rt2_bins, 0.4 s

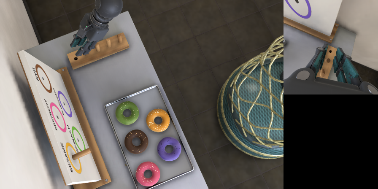R 884 -321 114, 56 12 -82, 21 -98 0, 28. Camera 843 234 1428, -8 -24 -97, -95 32 0

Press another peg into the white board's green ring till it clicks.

0 127 128 100 128 128 128 192
